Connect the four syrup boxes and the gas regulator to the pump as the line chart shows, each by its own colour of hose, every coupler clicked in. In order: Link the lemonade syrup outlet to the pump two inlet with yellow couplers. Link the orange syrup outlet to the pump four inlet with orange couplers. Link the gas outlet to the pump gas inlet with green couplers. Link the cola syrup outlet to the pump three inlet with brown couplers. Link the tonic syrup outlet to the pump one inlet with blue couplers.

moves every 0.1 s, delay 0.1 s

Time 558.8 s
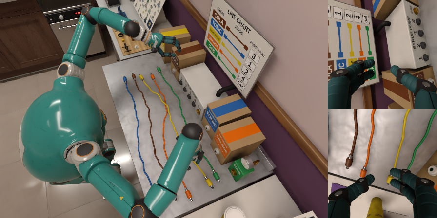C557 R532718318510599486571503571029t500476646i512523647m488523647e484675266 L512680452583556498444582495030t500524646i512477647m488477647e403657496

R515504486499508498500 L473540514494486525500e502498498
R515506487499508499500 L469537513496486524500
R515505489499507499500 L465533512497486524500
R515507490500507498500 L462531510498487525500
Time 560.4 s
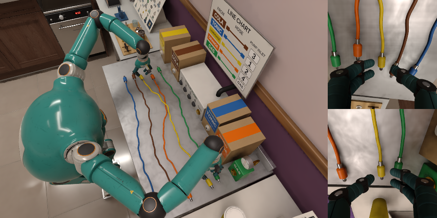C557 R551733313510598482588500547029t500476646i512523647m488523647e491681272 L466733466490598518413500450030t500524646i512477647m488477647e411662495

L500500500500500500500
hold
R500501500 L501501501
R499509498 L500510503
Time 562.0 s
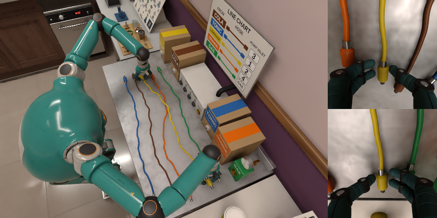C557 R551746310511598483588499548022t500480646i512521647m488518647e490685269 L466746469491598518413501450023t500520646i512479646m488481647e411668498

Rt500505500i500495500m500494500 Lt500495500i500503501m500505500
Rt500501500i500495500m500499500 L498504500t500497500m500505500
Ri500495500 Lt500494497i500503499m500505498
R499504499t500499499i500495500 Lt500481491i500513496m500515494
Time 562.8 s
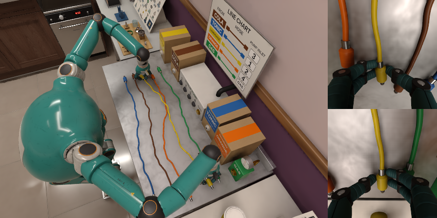C557 R551746310511598483588499548018t500480645i512514646m488517647e490685269 L466746469491598518413501450013t500513644i512484644m488482647e411668498

Ri500496500
Rt500507498i500496499m500495498
Rt500520492i500487495m500485494
Rt500531484i500477489m500476489
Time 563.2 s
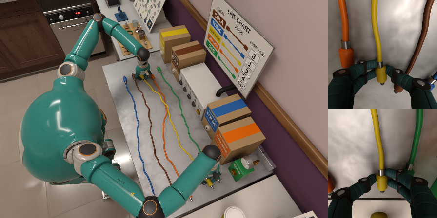C557 R551746310511598483588499548015t500482645i512513646m488516646e490685269 L466746469491598518413501450013t500513644i512484644m488482647e411668498

Rt500532481i500475487m500474487
Rt500531482i500474487m500473487
hold
hold
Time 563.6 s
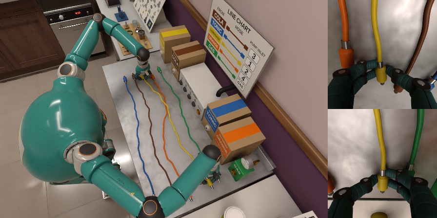C557 R551746310511598483588499548012t500485644i512513645m488516646e490685269 L466746469490598518413501450013t500513644i512484644m488482647e411668498

R498494502499498501500 L501492498500503501500
R496484505499496500500 L502481497500506501500e500490496
R494474512501493499500t500528484i500476488m500474488 L504471499500510500500t500473485i500518493m500529485
R490470520501491500500t500522489i500480491m500479491 L503469504500514500500t500478490i500513496m500525489
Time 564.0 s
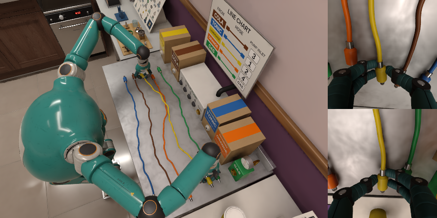C557 R550740312512598483585499553012t500485644i512513646m488516646e490683269 L467739469492598519409500458013t500513644i512484644m488483647e411664497

R487474530501489500500t500521490i500482492m500480492e502490506 L502473510500517501500t500480491i500512496m500523489
R484478537501487500500 L502478514500518501500
R482481539502486500500 L502481516500518500500
R482481539502486500500 L501481516500518500500
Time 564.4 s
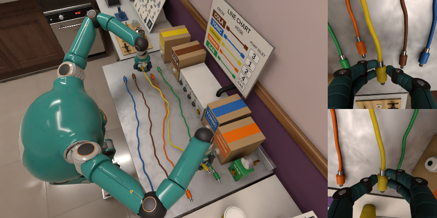C557 R543730327515598488573497568013t500484644i512513646m488516646e492680273 L468729474496598521401500483013t500514644i512484645m488483646e405663498

R482481540502486500500 L501481516500518500500
R482482540502486499500 L501481516500518500500
R482482540502486499500 L501483516500518500500
R482483540502486500500e510492523 L501484516500518500500
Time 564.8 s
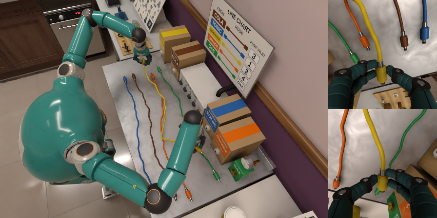C557 R535722345518598494557494582013t500484644i512513646m488516646e496678280 L468721481502598521401500511013t500514645i512484645m488483646e399663500

R482485542502486500500 L501486515500518500500e487498502
R483488543502485500500 L501488516500518500500e488499502
R483491543502485500500 L502491516500518500500e489500502
R483494543502485499500 L501495516500518500500
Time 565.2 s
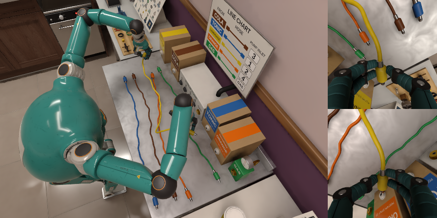C557 R527716364519598501537492593013t500484644i512513646m488516646e500676292 L469715488508598520407500537013t500514645i512484645m488483646e394662500

R484497544502485499500 L501498516500518500500
R484499545503485499500 L501501516500518500500
R484503545503485500500 L502504516500518500500
R485506544502485500500 L502506516500518499500
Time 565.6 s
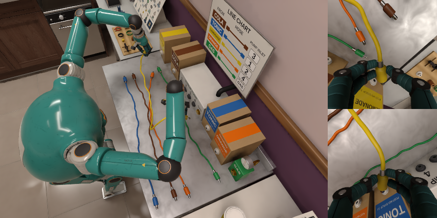C557 R519716386519598509512488599013t500484644i512513646m488516646e504677306 L469716496513598517423500564013t500514645i512484645m488483646e389664502

R486509544502485499500 L501509516500519499500
R486511544502485499500e503505533 L501510517500519500500
R486512543502485499500e501504532 L501511516500518500500
R487512543503485499500 L501512516500518500500
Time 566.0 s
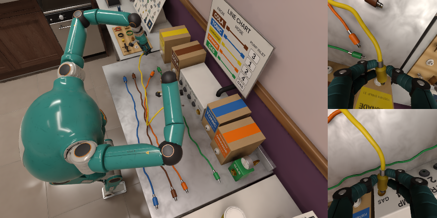C557 R514720403517597515492486599013t500484644i512513646m488516646e505679321 L470720503517598513441499581013t500514645i512484645m488483646e386667503

R487512543503485499500 L502512516500518499500
R487514543502486499500t500523489i500480491m500478491 L502513516499518500500
R490515541502486499500t500521490i500481492m500480491 L503514516500518500500
R495518536502487500500t500523489i500480491m500479490 L505516516500517499500
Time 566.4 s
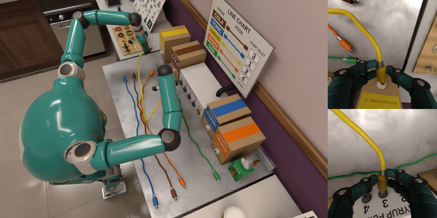C557 R508726422514597521470484594013t500484644i512512646m488515646e504683336 L471725510520598508465500594013t500514645i512484645m488483646e385670504

R503520526502490500500 L510520513500515499500
R510522516502493499500t500526486i500478489m500476489 L514523510500511500500e515502500
R513520508501496499500t500525487i500479490m500477490 L515522506500508500500e517500499
R511516505501497500500t500521490i500482492m500480492 L514517504500505500500t500478489i500513495m500525488e515502499
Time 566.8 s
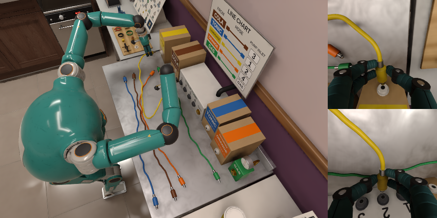C557 R511735430512596525459482589013t500484644i512512646m488515646e503689341 L476735514521598504483500598013t500514645i512484645m488483646e390671504

R506509502 L507511502m500524488
R502503501m500480491 Lt500479490i500512496m500523489
hold
L500499500
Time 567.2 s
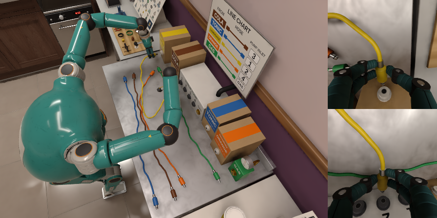C557 R513738431512596526458482589013t500484644i512512646m488515646e503691342 L478738515521598504484500599013t500514645i512484645m488483646e392672504

hold
hold
hold
R506498503500500499500 L505497503500502501500
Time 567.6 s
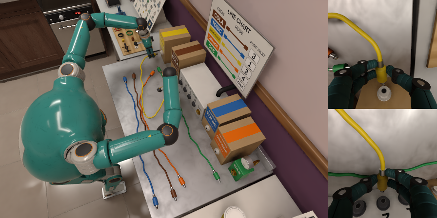C557 R513738431512596526458482589013t500484644i512512646m488515646e503691342 L478737515521598504485500599013t500514645i512484645m488483646e392672504

R513496506 L509495505500503501500
R513497506 L510497504499502501500
R510499505 L509499503
R509500504 L508499502
